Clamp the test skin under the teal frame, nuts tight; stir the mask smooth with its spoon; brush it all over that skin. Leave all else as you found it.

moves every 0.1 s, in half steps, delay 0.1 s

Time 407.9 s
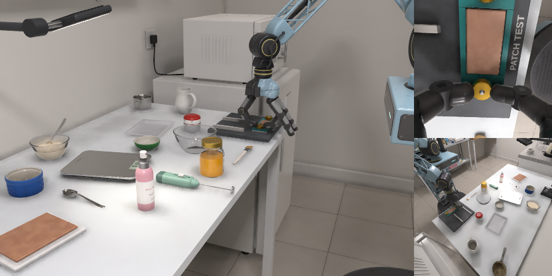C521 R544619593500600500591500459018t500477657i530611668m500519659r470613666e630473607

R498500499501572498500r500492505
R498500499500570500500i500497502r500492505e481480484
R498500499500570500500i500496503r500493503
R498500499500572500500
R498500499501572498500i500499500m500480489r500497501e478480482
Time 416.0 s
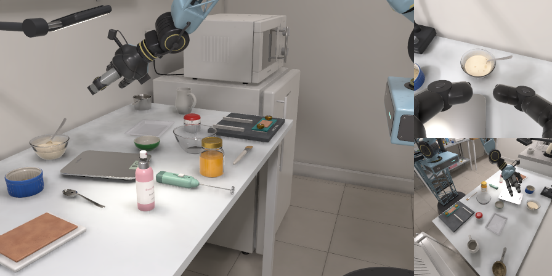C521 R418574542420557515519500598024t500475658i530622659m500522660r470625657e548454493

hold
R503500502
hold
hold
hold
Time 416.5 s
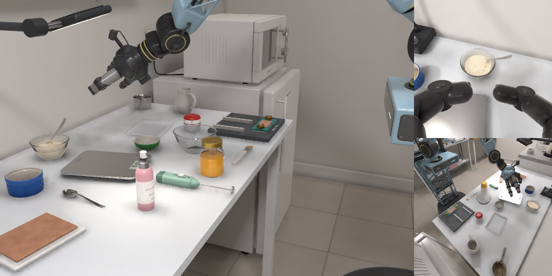C521 R418574542419557515519500598024t500475658i530622659m500522660r470625657e548454493

R488514516526482494500e479524481
R476526530551462488500e462546473
R468536532561452487500e456558477
R469532533563450488500e458558480
R473530535563450488500
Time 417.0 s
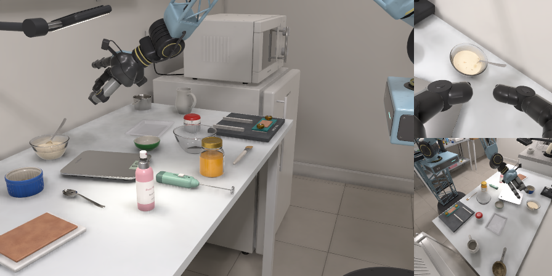C521 R413579548420558514491466594024t500475658i530622659m500522660r470625657e542461490

R470530531562452490500e460558489
R470532531561452491500e462562490
R471530534561452491500e462568485
R471532534562452490500e462576482
R469532533562452492500e463578483
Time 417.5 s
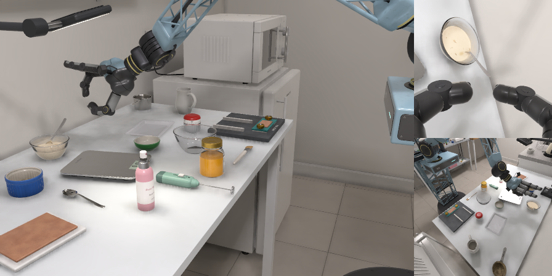C521 R405588556420559510451426547024t500475658i530622659m500522660r470625657e531477487

R471532534562452492500e465580489
R471530534560452493500e469580494
R472530532560452493500
R473530531557454494500
R482518519537470496500
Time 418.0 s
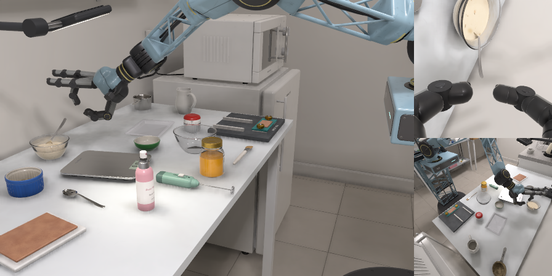C521 R397596565421560507440424477024t500475658i530622659m500522660r470625657e523498485

hold
R502498501
hold
R497504501
R478516501499506502500
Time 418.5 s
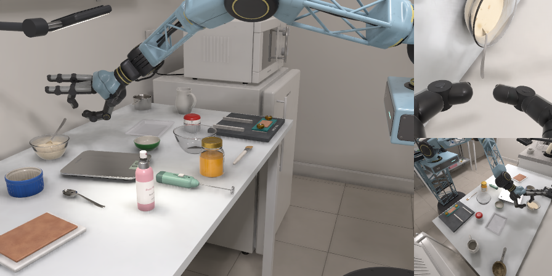C521 R396598567421560507442427464024t500475658i530622659m500522660r470625657e521505485

R459532504499510502500
R451542504499508502500
R455536506499506502500
R462528506
R465526505
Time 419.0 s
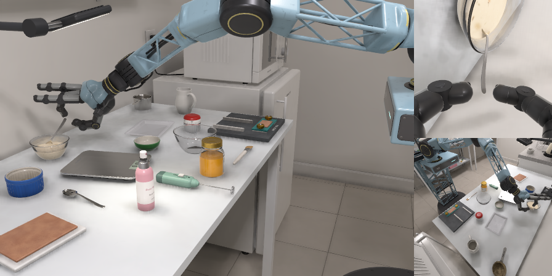C521 R385606568421560511440426468024t500475658i530622659m500522660r470625657e518513490

R473522503
R480514502
R490506501
R497502501
hold
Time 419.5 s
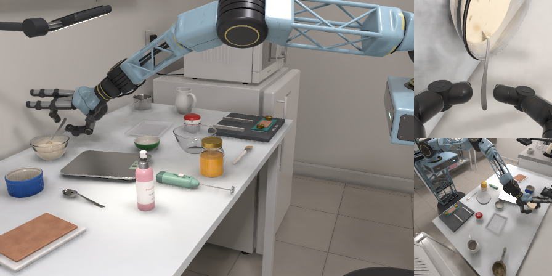C521 R380610568421560511440426468024t500475658i530622659m500522660r470625657e517520495

hold
hold
hold
R498498499
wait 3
Rt500504500i500502498m500497500
R502500501498500499500t500505500m500495500
hold
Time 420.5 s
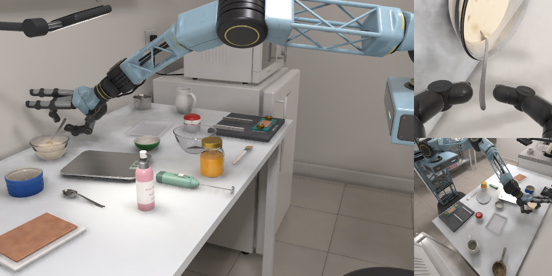C521 R380610568420559511440426468023t500476658i530622659m500522660r470625657e517520495

R500500500t500504500i500503497m500495500
Rt500503500m500495500
Rt500503500m500495500
R502498501502500501500t500504500m500495500
Rt500504500m500495500
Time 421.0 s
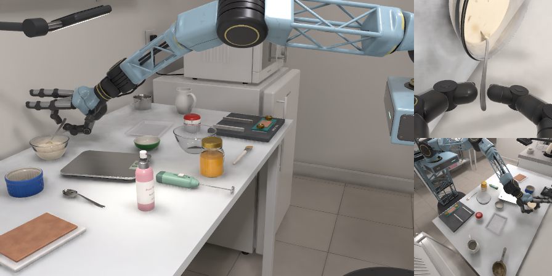C521 R380610568421560511440426469010t500481658i530621660m500514660r470625657e517520495

Rt500504499m500495500
R500498500501498498500t500504499m500495500
R499492497506494497500t500505500
R500484493514492496500t500500499m500499499
R497478485519488495500t500502498i500502498m500494496r500497502e502500473
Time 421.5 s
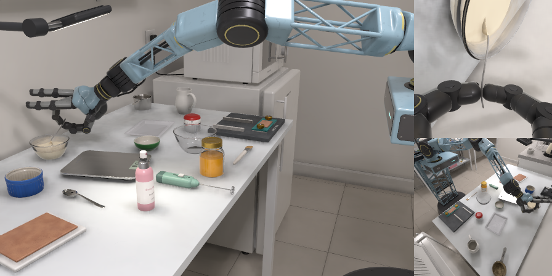C521 R380610568421560511440427467000t500486658i530621660m500509660r470625657e517520495

R496478479525484493500t500505496i500498502m500489493r500494505
R495478476527482493500t500507495i500494505m500486491r500493506
R496476472527482493500i500492506m500488493r500492506
R497478470526482492500t500508496i500492506m500488493r500492506
R496482472526482492500i500494505r500492506
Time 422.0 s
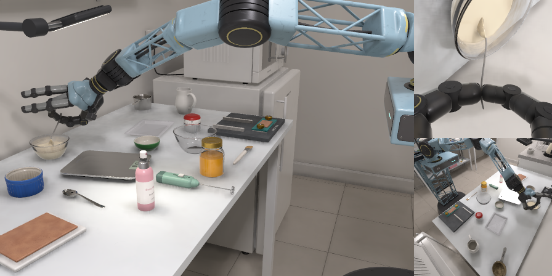C521 R379604563423562513443441443000t500487657i530616665m500507659r470617663e517519487

R496488484516490496500i500494504r500492505
Ri500496503r500492505
R500500500500500500500i500498501r500492505
Rr500492505
Rm500487493r500492504
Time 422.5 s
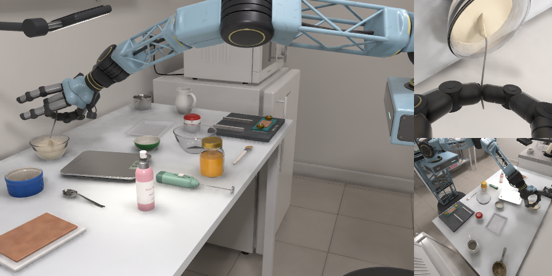C521 R378601559424563514447451431000t500487657i530606672m500507659r470605671e518519483

hold
hold
R497502494r500496501
R496504486
R514504480
